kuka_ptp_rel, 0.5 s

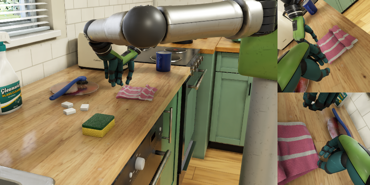R joints 77 11 -89 79 74 -48 6, 566 126 29, 0 2 -100, 45 89 2, 14, tips 15 32 124, 21 61 126, 4 61 126, -12 62 122, -28 63 109. L joints 86 67 -95 99 117 -58 -55, 497 274 77, -1 0 -100, -22 98 0, 13, tips 15 -33 124, 21 -60 125, 4 -61 125, -13 -61 122, -27 -63 110. Camera -150 1097 391, 52 -79 -32, -83 -55 1

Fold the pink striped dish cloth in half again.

R: PTP_REL {A1 -1.51, A2 0.65, A3 -0.18, A4 0.06, A5 -1.24, A6 2.05, A7 -0.43}
R: GRIP(14.3)
L: GRIP(12.7)
